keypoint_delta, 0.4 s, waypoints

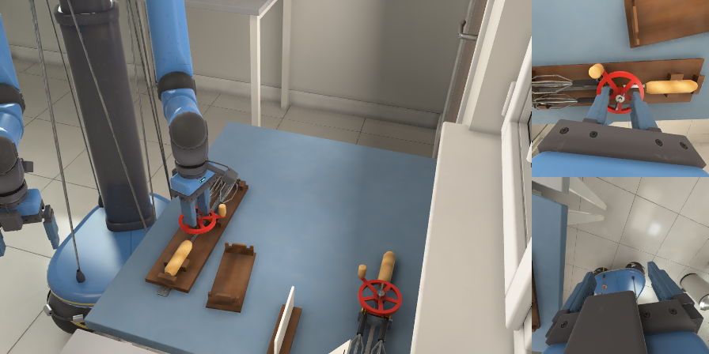R -481 772 770, 0 100 0, -98 0 -19, 94. L -154 802 895, 0 100 1, -53 0 -85, 39. Camera 1631, 0 61 79, 100 0 0

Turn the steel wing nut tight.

R500500500 L500499500554501496446501505
